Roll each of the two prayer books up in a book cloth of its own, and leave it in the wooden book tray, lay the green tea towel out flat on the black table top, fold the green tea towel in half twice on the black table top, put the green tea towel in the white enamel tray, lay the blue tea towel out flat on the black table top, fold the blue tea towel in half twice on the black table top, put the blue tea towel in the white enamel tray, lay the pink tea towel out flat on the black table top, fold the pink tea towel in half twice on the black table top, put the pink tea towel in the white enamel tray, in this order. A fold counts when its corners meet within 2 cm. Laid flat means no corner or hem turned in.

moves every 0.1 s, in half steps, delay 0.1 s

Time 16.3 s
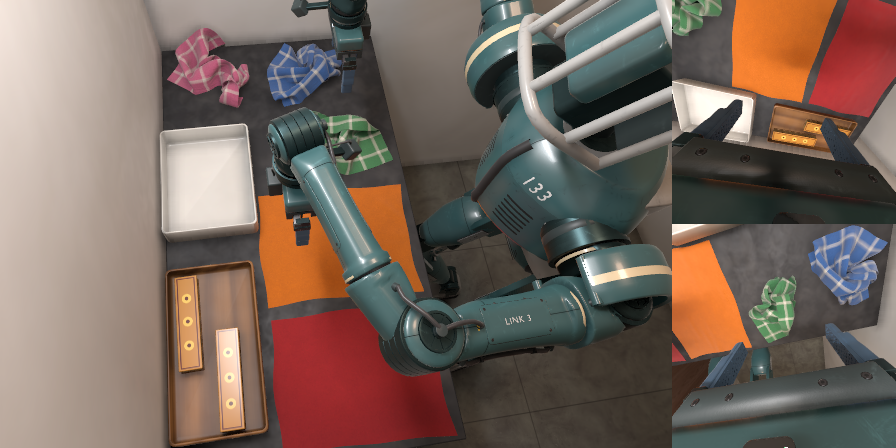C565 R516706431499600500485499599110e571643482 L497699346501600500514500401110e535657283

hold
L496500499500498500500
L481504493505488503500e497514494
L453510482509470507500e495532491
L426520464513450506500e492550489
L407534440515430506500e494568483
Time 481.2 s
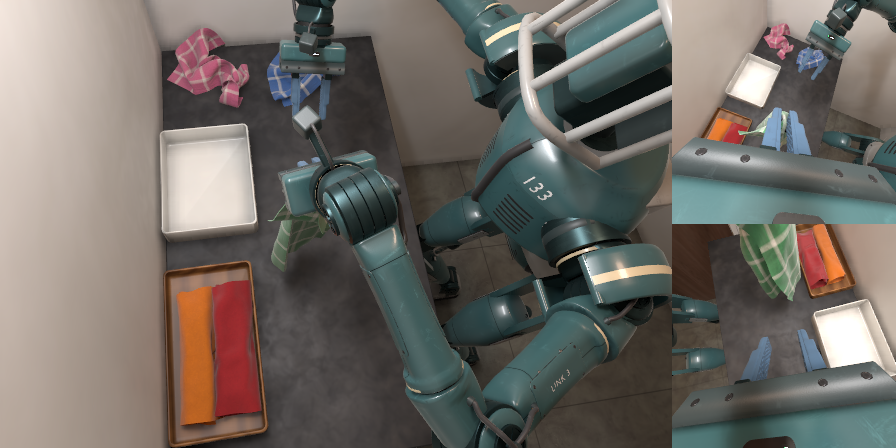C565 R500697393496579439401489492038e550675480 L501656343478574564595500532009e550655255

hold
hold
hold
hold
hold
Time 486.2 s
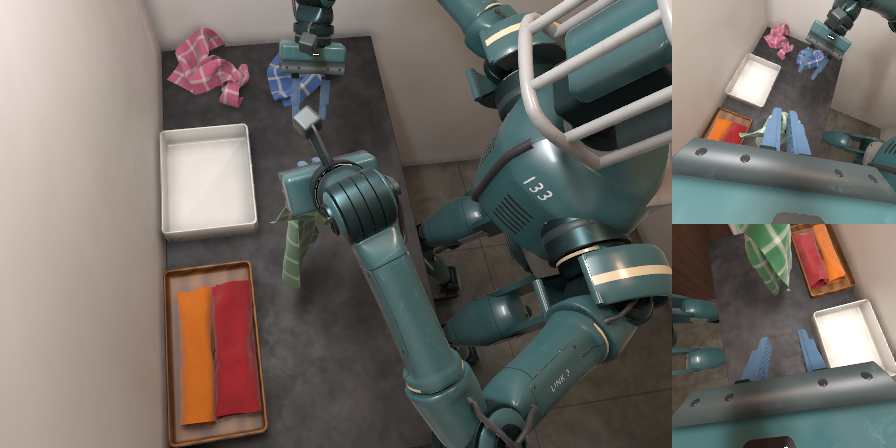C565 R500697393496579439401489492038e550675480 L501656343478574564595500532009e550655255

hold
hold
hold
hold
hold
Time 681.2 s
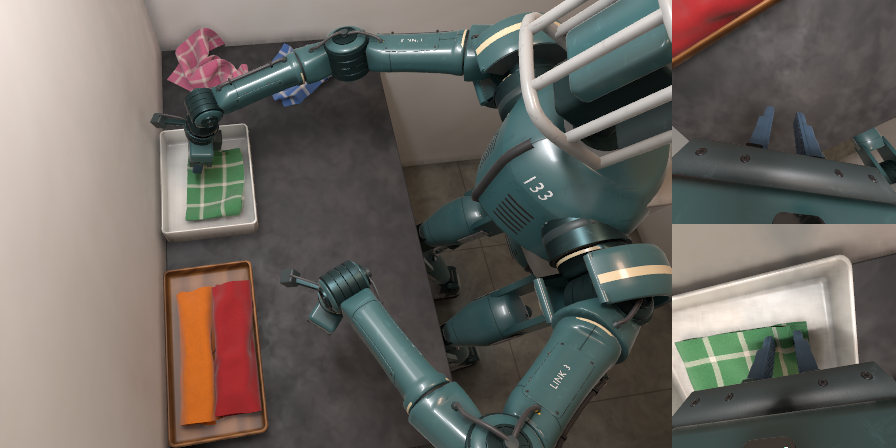C565 R436761405476597499486498599025e518696431 L513735314498599513552490585029e555656248

R501504494
R501504494502500500495
R501502492
hold
hold
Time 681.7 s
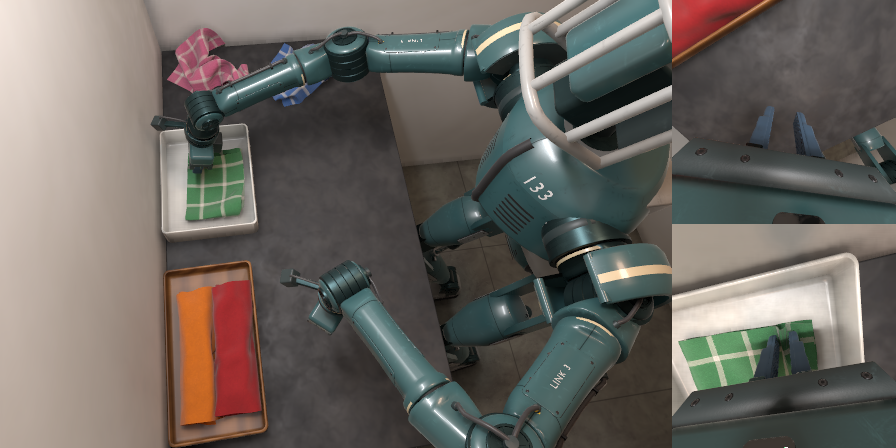C565 R436761404476597500486497599015e518696430 L513735314498599513552490585029e555656248

hold
R500504498
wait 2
R502504498500500500495
R501502496
R501504494500500500492
R501504494
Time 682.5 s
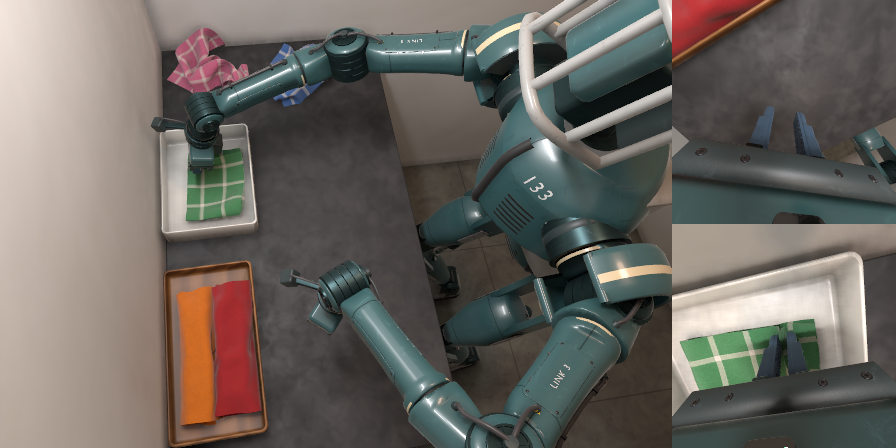C565 R436761403476597499486497599005e518696430 L513735314498599513552490585029e555656248

R501502496
hold
hold
R500502498500500500496
R500504498500500500497
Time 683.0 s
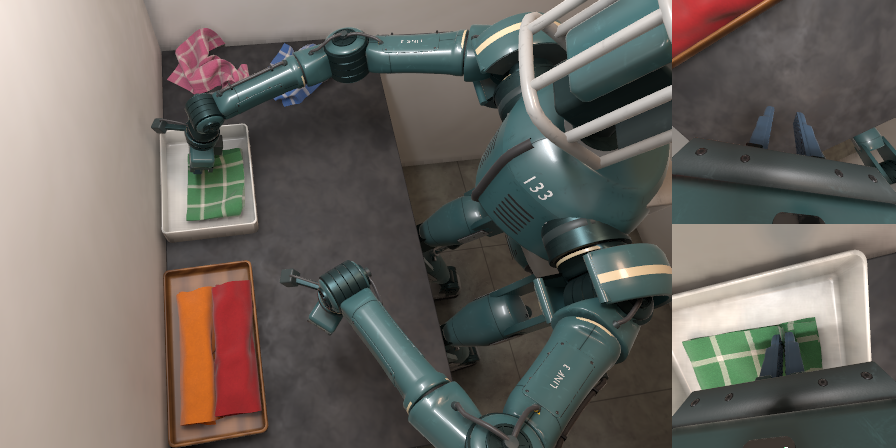C565 R436761402476597500486497599004e518696430 L513735314498599513552490585029e555656248

R500504500500500500503
R500500500
hold
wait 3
R500502500500500500506
R499502504
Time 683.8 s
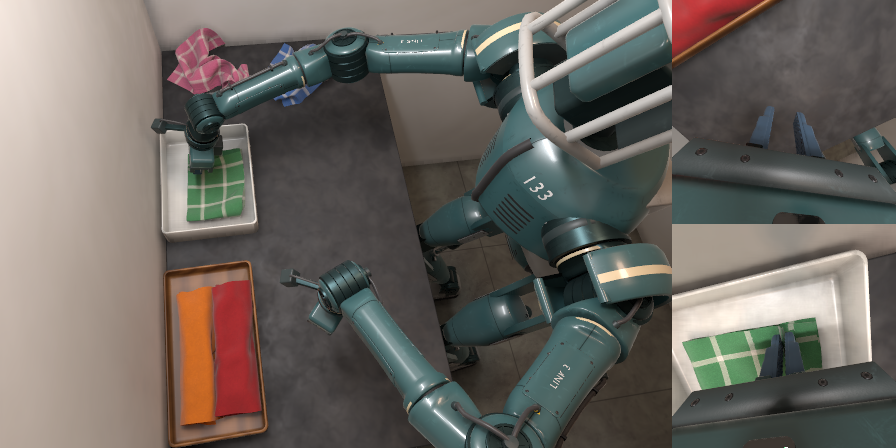C565 R436761402476597500486497599012e518696430 L513735314498599513552490585029e555656248

R499500506500500500509
R499500508
R499502506500500500506
R499502508
R499502508500500500506
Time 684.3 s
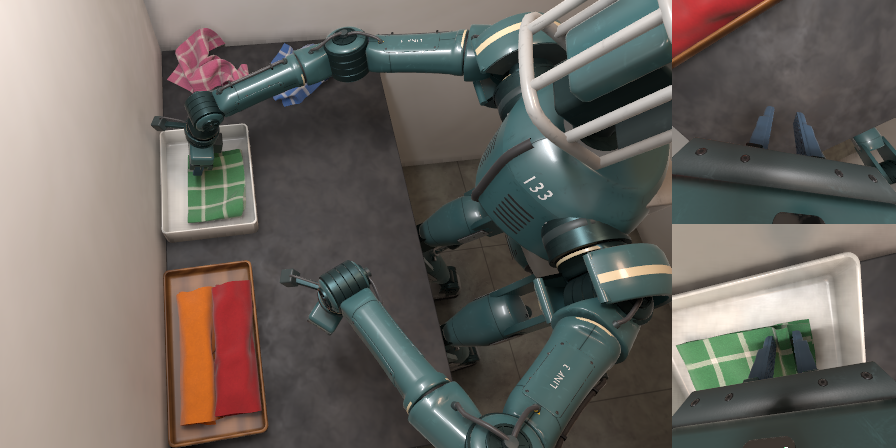C565 R436761404476597499486497599025e518696430 L513735314498599513552490585029e555656248

R499502508
R499504506500500500506
R499504508
R499502506
hold
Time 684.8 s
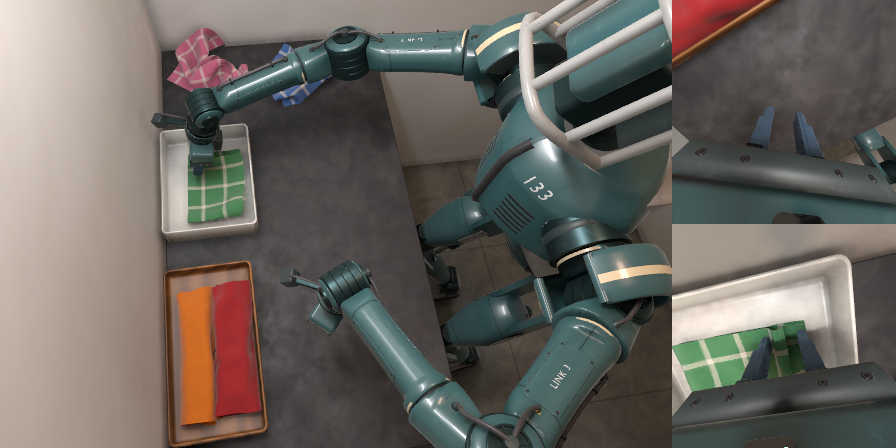C565 R436761406476597499486497599037e519696431 L513735314498599513552490585029e555656248

R500504502
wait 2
R500496502
R500488502
R500480500498500500500
R500476498
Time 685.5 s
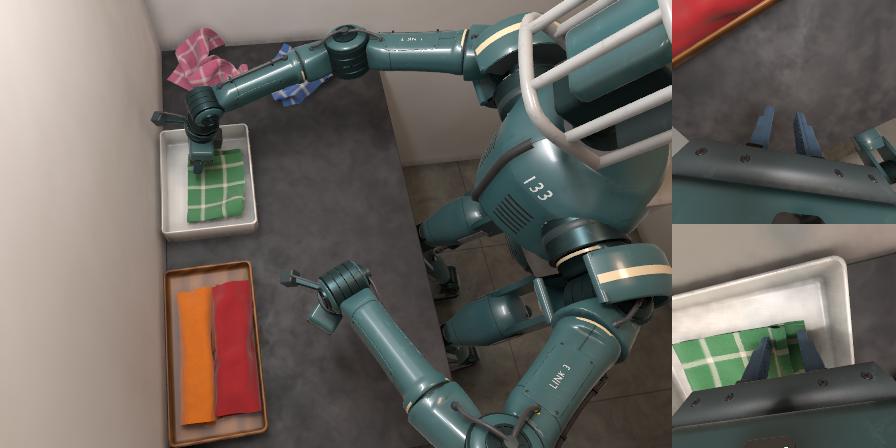C565 R436760406476597499486497599036e519695432 L513736314498599513552490585029e555656248

R500480498498498498500
R500486498496500499496
R499492496
R499496496498500500490
R501498494496498499500
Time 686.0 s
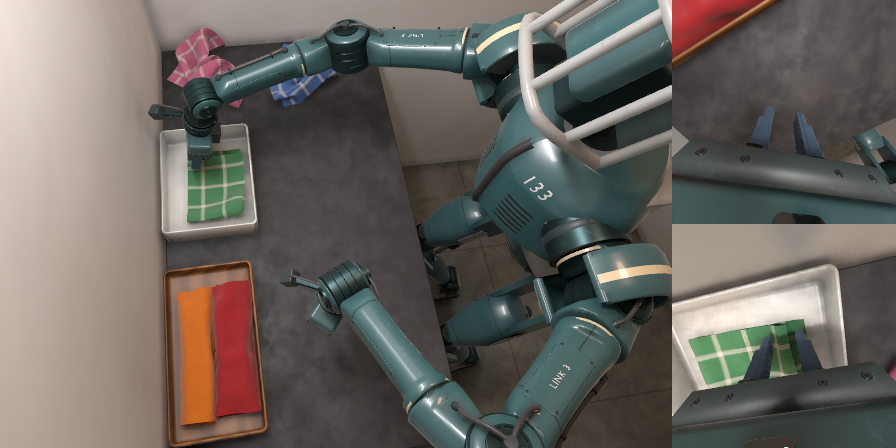C565 R436756406476597496485500599028e519694433 L513735314498599513552490585029e555656248

R501500494496498499493
R501502494
R501500492498500500496
R501500492
R501500494498500500500
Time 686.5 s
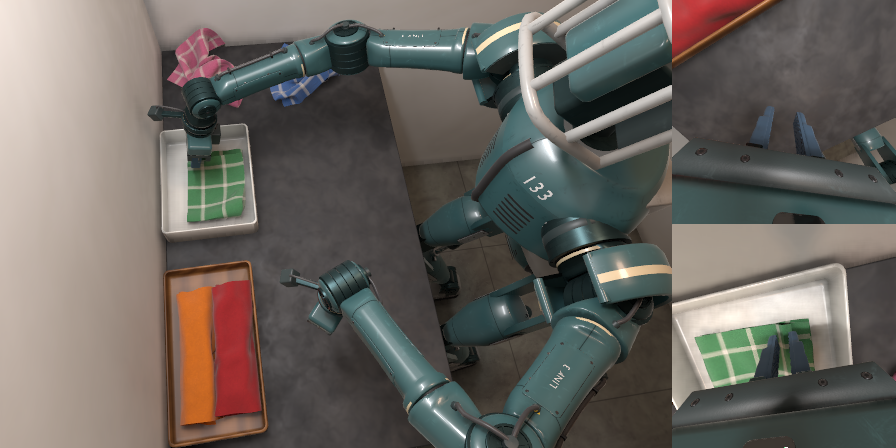C565 R436756404477597494484503599014e519695433 L513735314498599513552490585029e555656248

hold
hold
hold
R500502500
R500506500
R500508498502500500500
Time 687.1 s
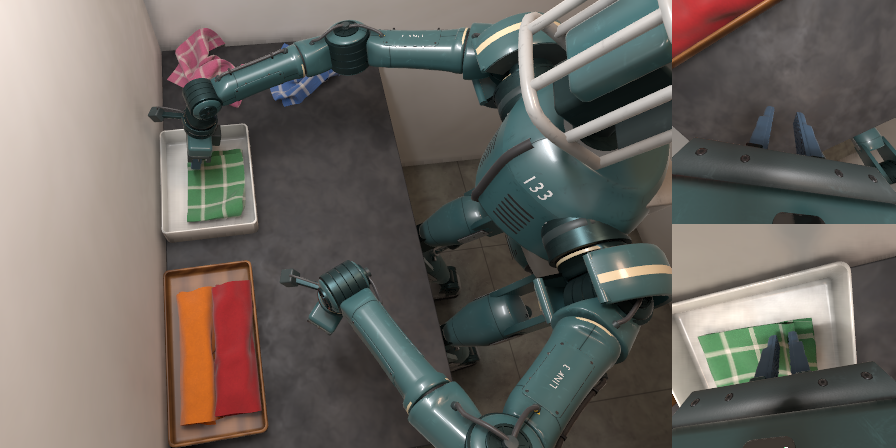C565 R436756403477597493484504599014e519695433 L513735314498599513552490585029e555656248

R500510498504502501500
R500510498
R500510500502500500500
R500508500
R500508500500500500503
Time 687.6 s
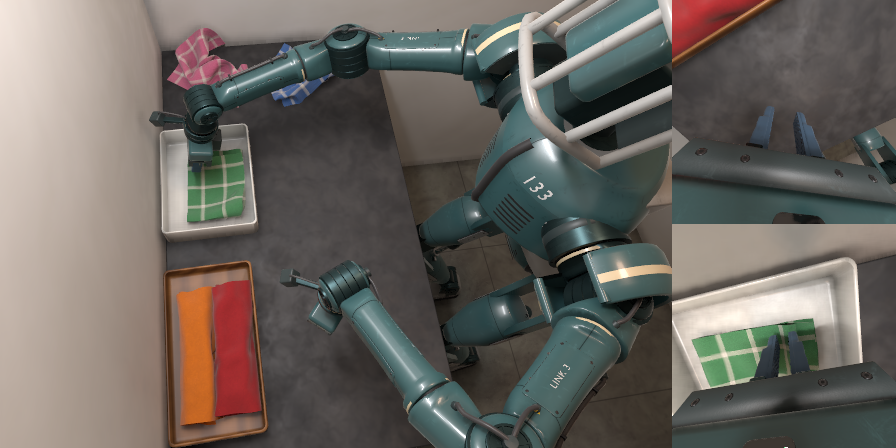C565 R436759403477597495485501599014e519696431 L513735314498599513552490585029e555656248

R500508502
R501508504
R501506504
R501506504500500500504
hold
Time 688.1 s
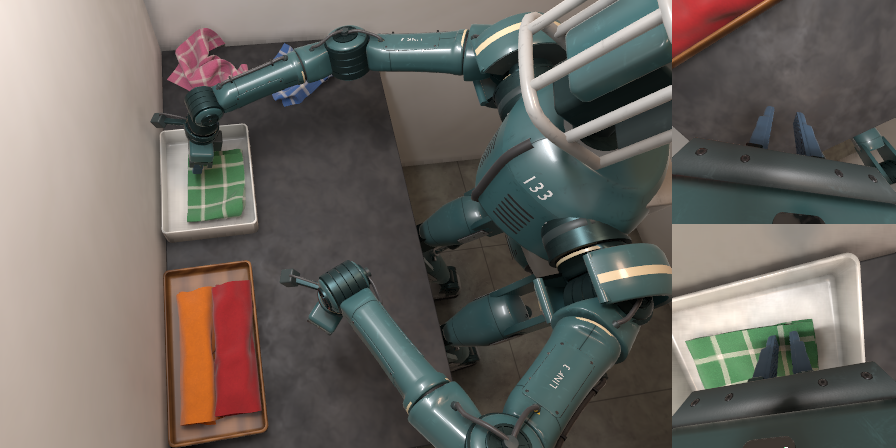C565 R436761404476597495485501599021e519697431 L513735314498599513552490585029e555656248

R498504502
hold
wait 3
R500502500
R500504500
hold
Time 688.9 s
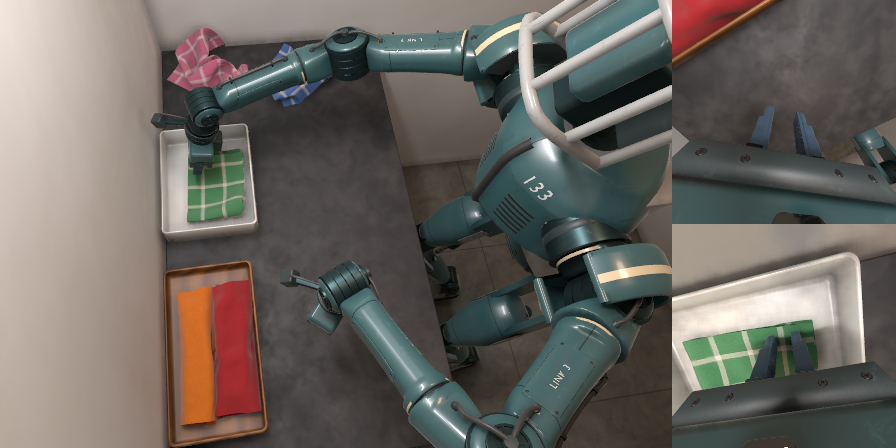C565 R436761404476597495485501599021e519697431 L513735314498599513552490585029e555656248

hold
hold
R500504500500500500504
R500504502
R501504504
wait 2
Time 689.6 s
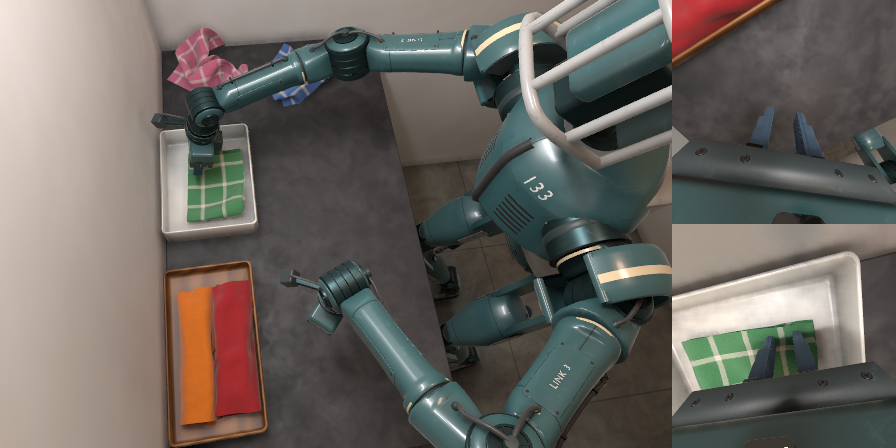C565 R436761404476597495485501599025e519697431 L513735314498599513552490585029e555656248

hold
R498504502500500500495
R499504504
R499504506502500500490
R499504506
R501504506500500500497
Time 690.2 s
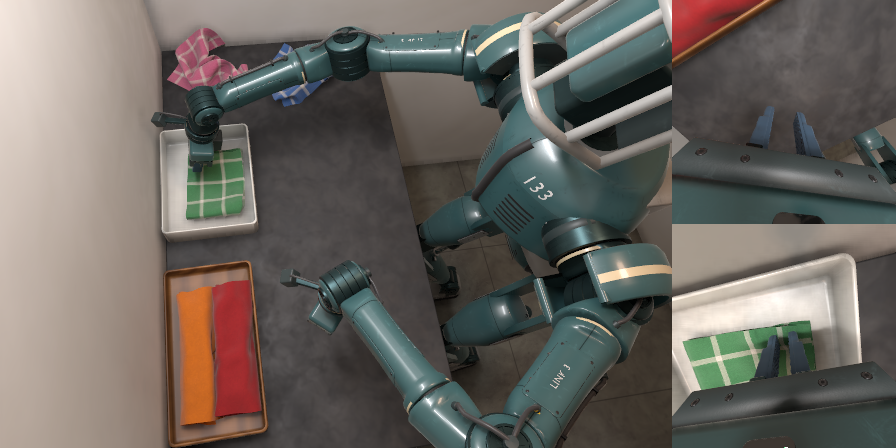C565 R436761405476597496485501599014e519697431 L513735314498599513552490585029e555656248

R501504506
R499504508500500498495
R499504508
hold
R501504504
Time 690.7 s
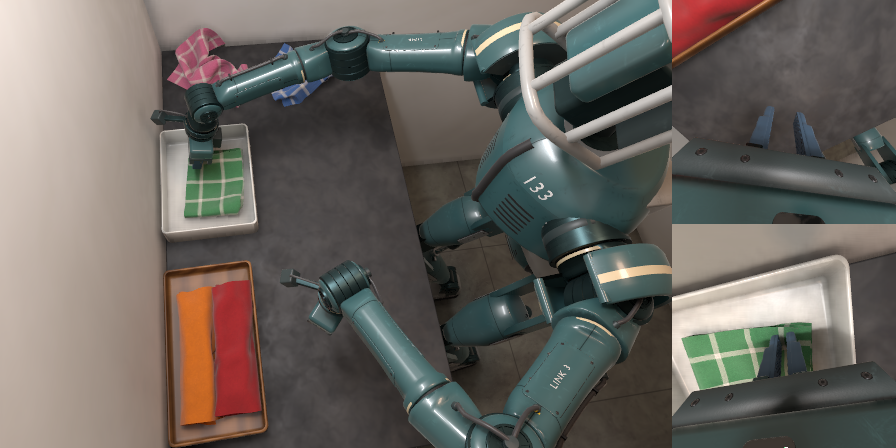C565 R435761406477597495485501599009e519697431 L513735314498599513552490585029e555656248

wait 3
R500504502500500500497
hold
R500502502
hold
R500498500
R500496500
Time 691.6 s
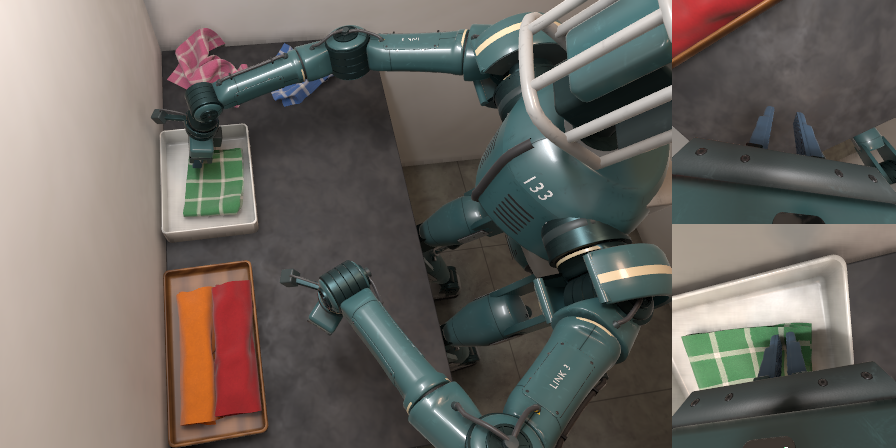C565 R436761407477597495485501599008e519697432 L513735314498599513552490585029e555656248

R502490500
R504486497
R503482495502500500500
R505478495502500498495
R508474497
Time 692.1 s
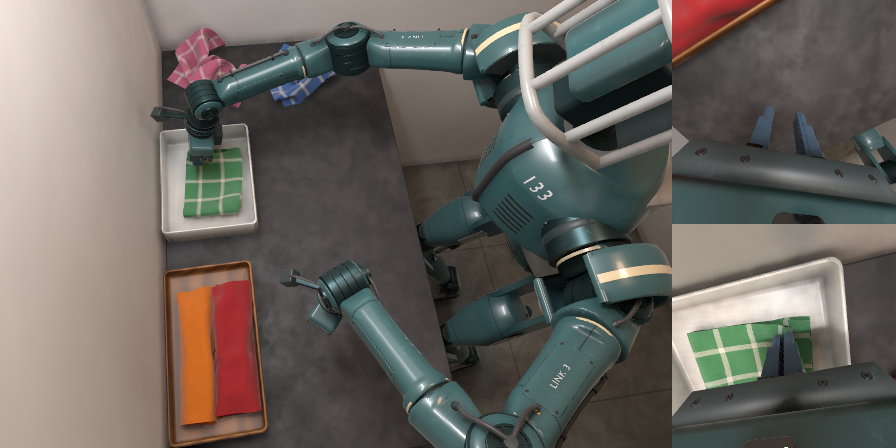C565 R436757406477597496485501599003e519695434 L513735314498599513552490585029e555656248

R507472495
R505472495
R507472495502500498500
R507474495
R507474495
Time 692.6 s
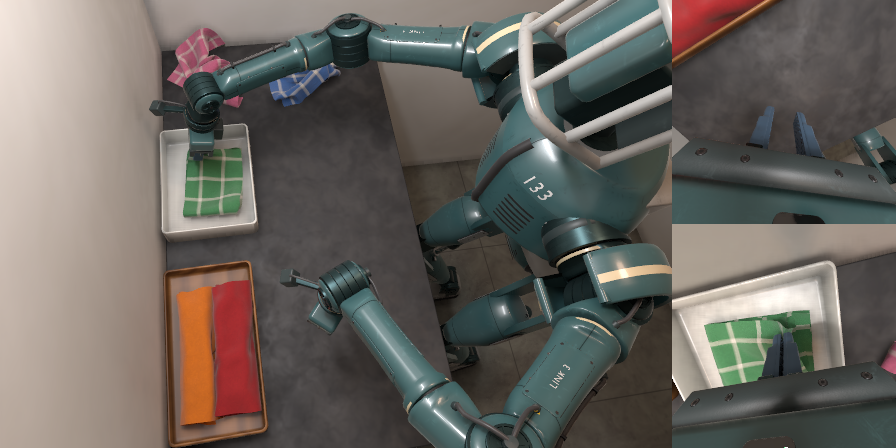C565 R438750405478598497485500599002e519692437 L513735314498599513552490585029e555656248

R505476495
R505478495500500498500
R506484497
R504488497
R502492500
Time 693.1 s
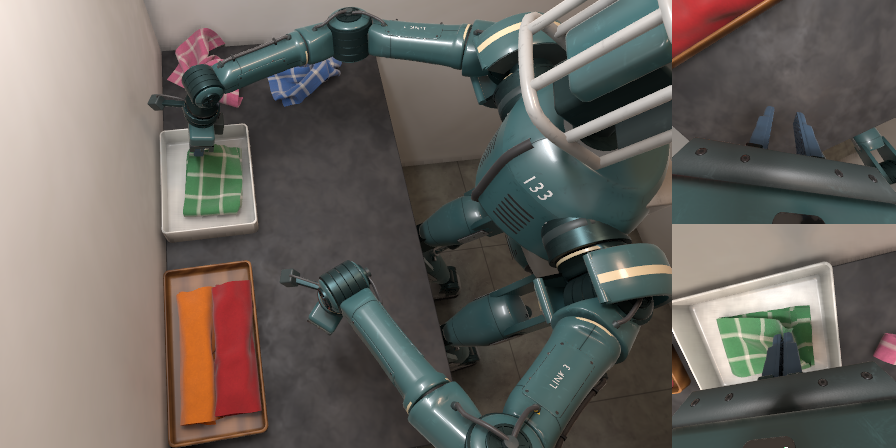C565 R440744404479598497485500599002e519691438 L513735314498599513552490585029e555656248

R500496500502500500500
R500498500
R500500500500500500500
R500500500
hold
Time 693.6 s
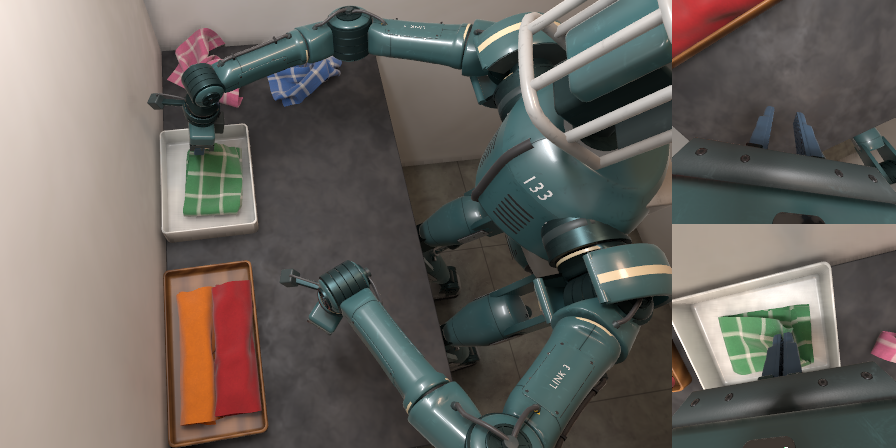C565 R440743404479598497485500599002e519690438 L513735314498599513552490585029e555656248

R502496498 L500500502
R504488497498500500500 L499502506502502502500
R503478495 L497502510505504503500
R503472494496500501500 L497502510506504503500
R505468491496500501500 L496504513507504505503
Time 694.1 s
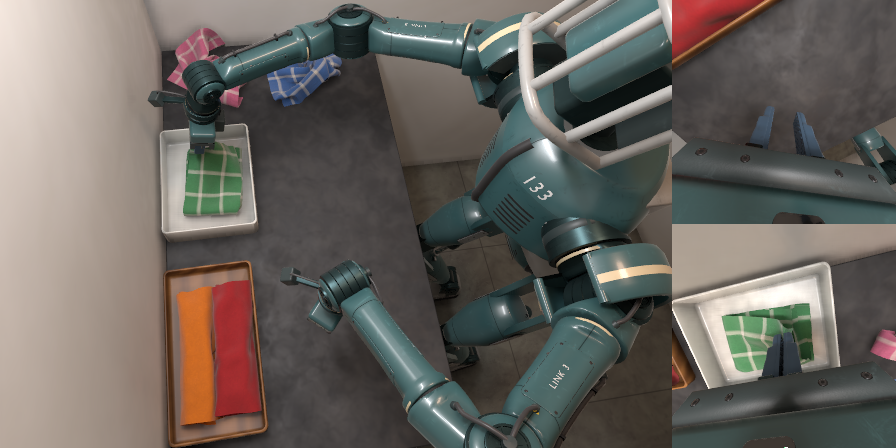C565 R441739403479598495485501599002e519689439 L513736316496599516554488583029e555657248

R507466493496500501500 L496504515507504505500
R509462493496498501500e502480514 L496504517509504505500
R509460493494498501500 L495504519509506507500
R509458491494500501500 L495504519509506507500
R509456489494500501500 L495504519509506507500
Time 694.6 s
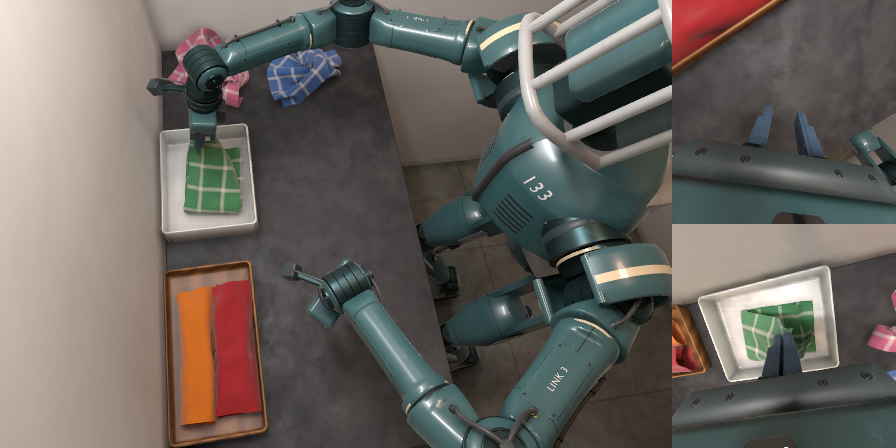C565 R443729400478597491484506599002e520685443 L511737321492597524558485580032e555659248

R509456491494500501500 L495504521509506507500
R509456491494500501500 L497504521509506507500
R509456491494500501500 L495504521509506507500
R511456490494498501500 L495504519509506507500
R511458492494498501500 L495504519509506509500
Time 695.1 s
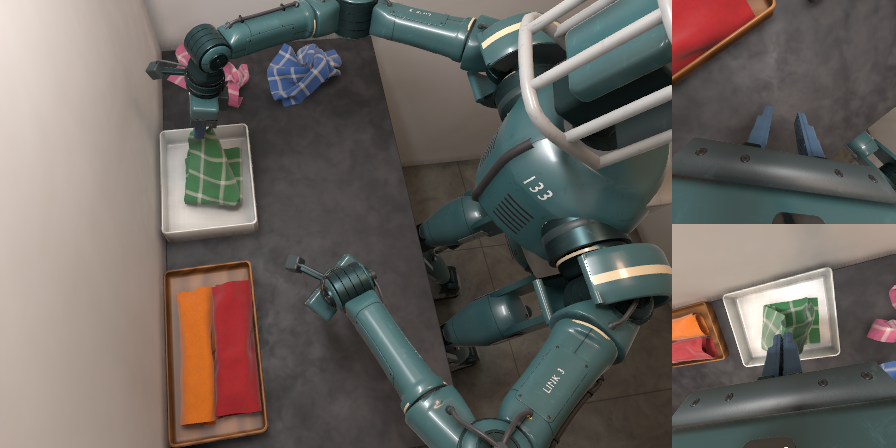C565 R446717398477596485484511598002e520681445 L510738326487594533564483575032e554662247

R509460493494500501500 L495504519509506509500
R509460493494500501500 L496502519509504507500
R513462492494500501500 L496502517509504507500
R513464494494500501500 L496500515509504507500
R513462494494500501500 L496500515507506507500
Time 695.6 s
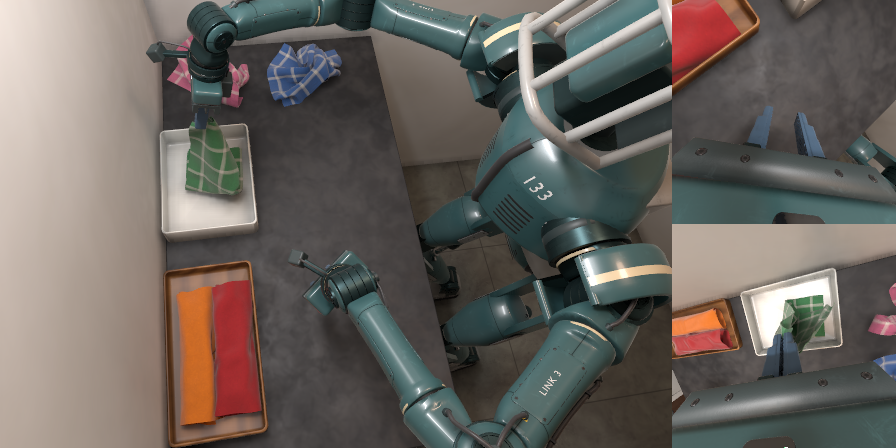C565 R449706396476595480483516597002e521678447 L509739331482589541568481570032e554665247

R515460494492498501500 L496500515507506507503
R517462494492498501500e506486513 L498500516507504507500
R517462494492500501500e506484513 L498500514507504505500
R517462494492500501500 L498498514507504505500
R519462493492500503500 L496498513507504507500
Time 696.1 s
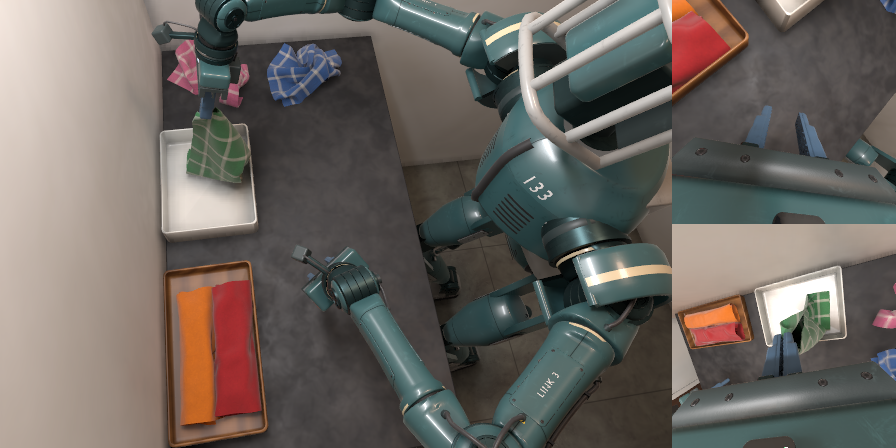C565 R454695394475593473482523596002e522675450 L508738335479586547573481566035e554667247

R520462495492498503500 L496498513507504507500
R520462495494498501500 L496498513507504507500
R522462495494500501500 L498498514507504507500
R522464495492500501500 L498498514505504505500
R522464495492500501500 L498498512505502505500
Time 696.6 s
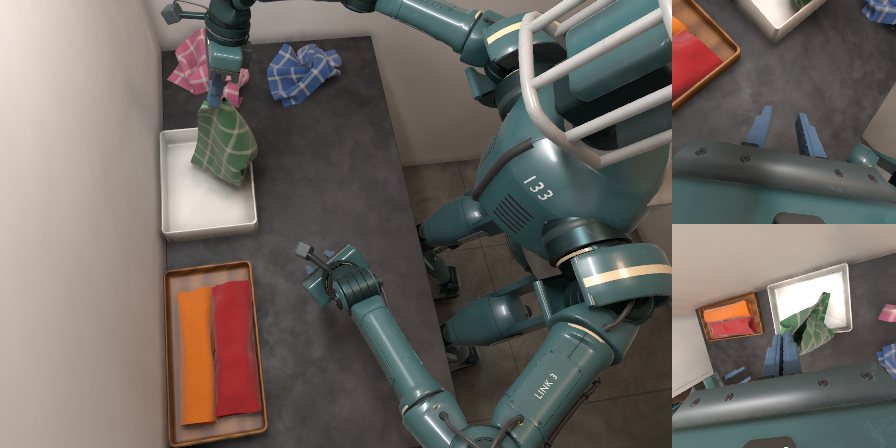C565 R459685393473591467481528594002e524673453 L507738339476581553576482562035e554669246

R522466495492498501500 L496498513507502507500
R522468495494498501500 L498498512507504507500e500504500
R520470497494500501500 L498498512507504507500e498500502
R520472499492500501500 L498496512505504507500
R520474499492500501500 L498496512505504507500
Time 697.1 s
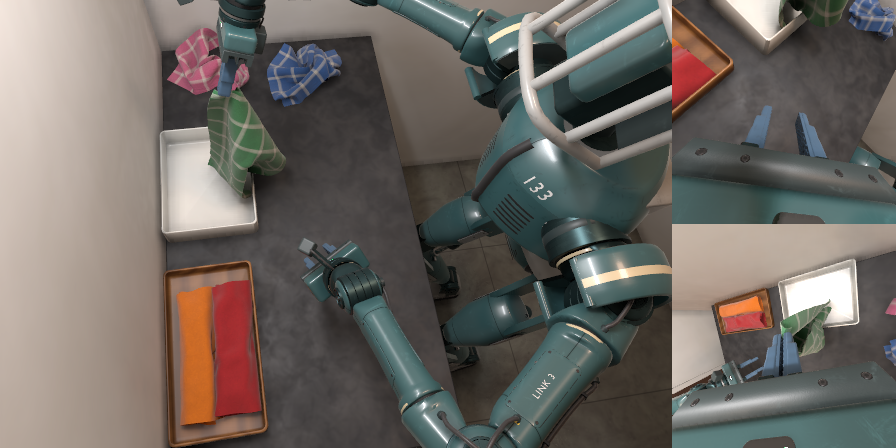C565 R465677392472588462480533592002e526671455 L506737342472576558579483559035e553670247

R520476499494498499500 L498498512507504507500
R520478499496498499500 L498498512507504507503
R520480501494500499500 L497498510507504507500
R522480501494500499500 L500496512507504507500
R522482501494498499500 L498496512507502507500
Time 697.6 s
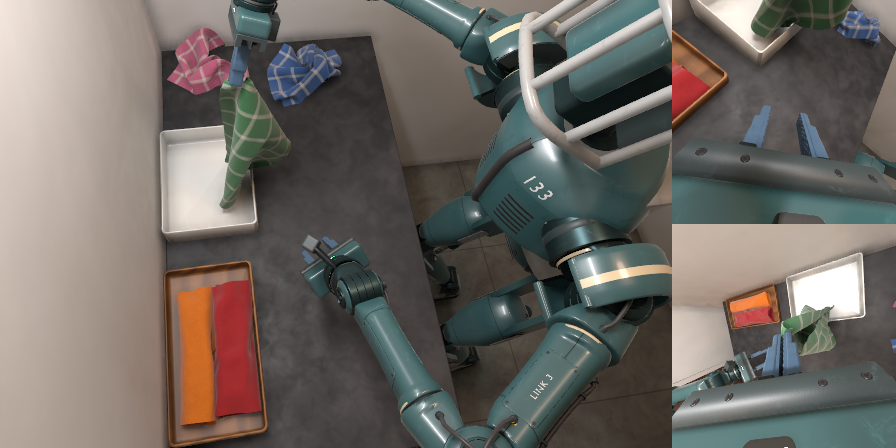C565 R470671393473586457480539590002e527670458 L506737345470571564582485555038e554672246

R522482501494498499500 L498496512507504509500
R523482503494500499500 L500494512507504509500
R525482503494500499500e510492513 L500494512508504511500
R526482500494498499500e512490514 L498494514508504511500
R527482502e512496514 L498492514507504509500
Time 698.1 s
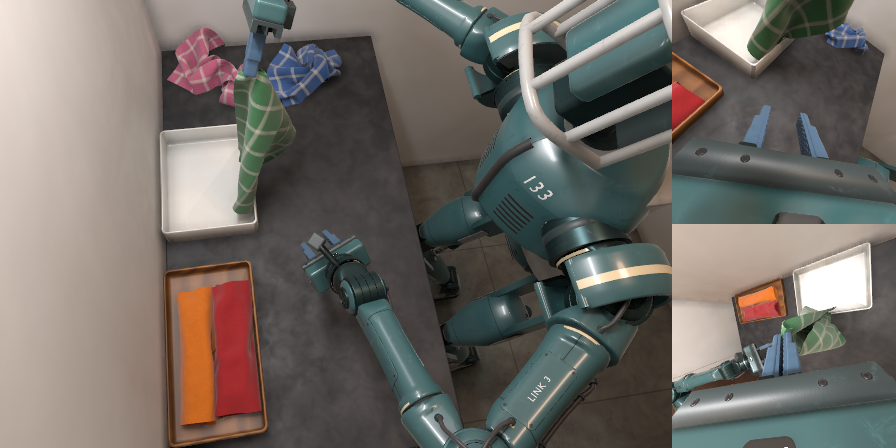C565 R478666393474583451479544587002e530669461 L505735349466563570585490551038e554676246

R525484503496498499500 L498490512508504511500
R525484503494498499500 L500492512510504511500
R524486501494500499500 L497494510510502511500
R522486501494500499500 L497492510508502511500
R522488501 L499492510507502509500
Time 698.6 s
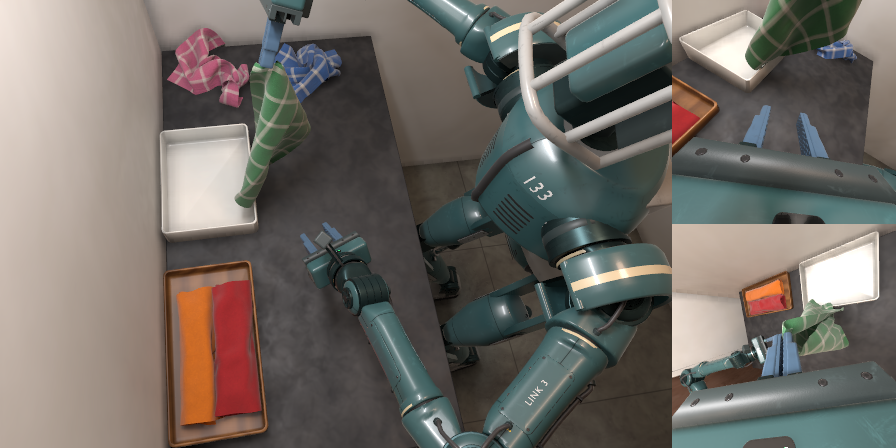C565 R484662394475582448479548585002e532669464 L505733352462554575588494548038e555682245

R521488503496498501500 L500492512507504509500
R519488504496498501500 L499494510505504509500
R516490502496500499500 L497494508505502507503
R514492500496500499500 L499494508505500505500
R512492500 L499494506505502505500
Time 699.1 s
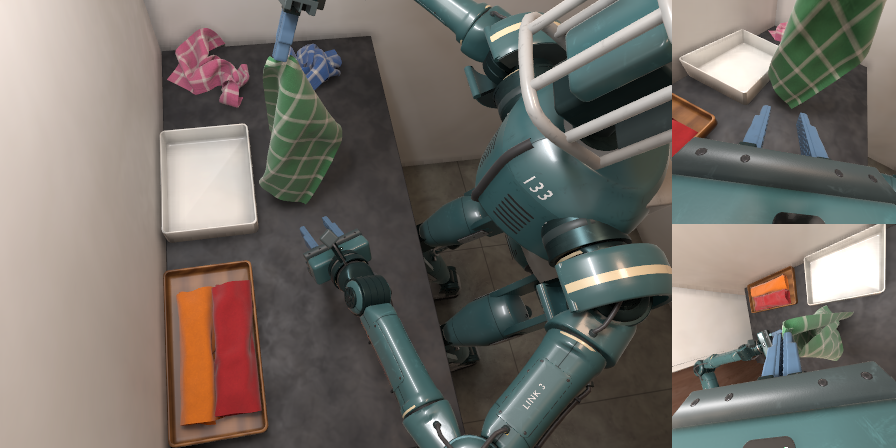C565 R489659394475579444478551583002e534669466 L504731355460546579589498546041e556687245

R510494503 L499496506503502506500
R508496501498500500500 L499498504503500504500
hold
hold
hold
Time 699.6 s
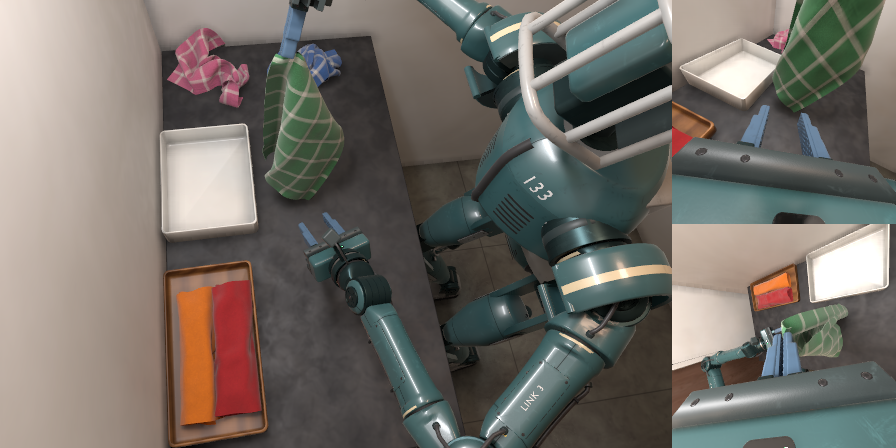C565 R491658394475579444478552582002e535669467 L504730356460544580589500545041e557689245

hold
hold
hold
hold
hold
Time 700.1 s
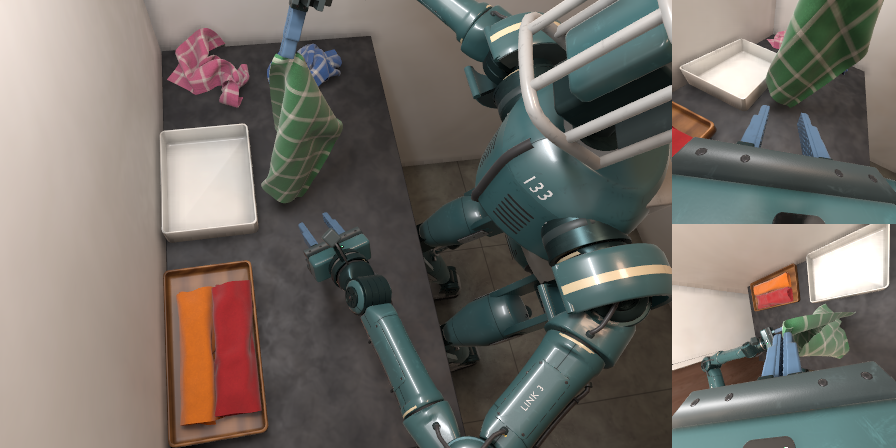C565 R491658394475579444478552582002e535669467 L504730356460544580589500545041e557689245

hold
hold
hold
hold
hold
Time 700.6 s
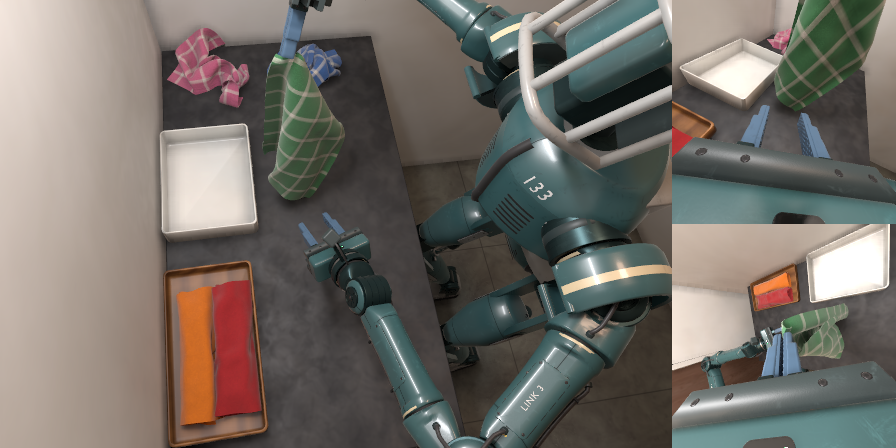C565 R491658394475579444478552582002e535669467 L504730356460544580589500545041e557689245

hold
hold
hold
hold
hold
